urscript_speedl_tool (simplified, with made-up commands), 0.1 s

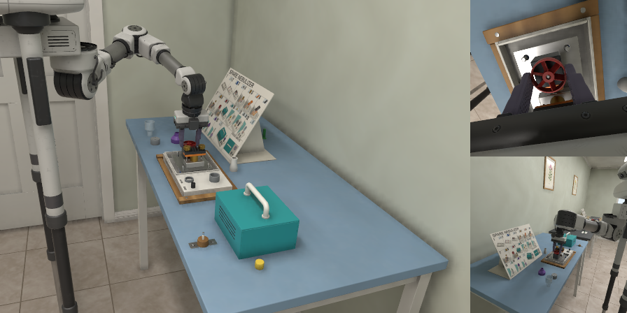R -124 562 1352, -5 99 16, 94 0 35, 46. Base. Camera 1490, 3 41 91, 100 -7 0

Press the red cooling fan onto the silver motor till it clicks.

speedl(in_tool([-0.004, 0.000, 0.021, 0.00, 0.00, 0.00]), a=5)
rq_move(171)
set_base([0.000, 0.000, 0.00])
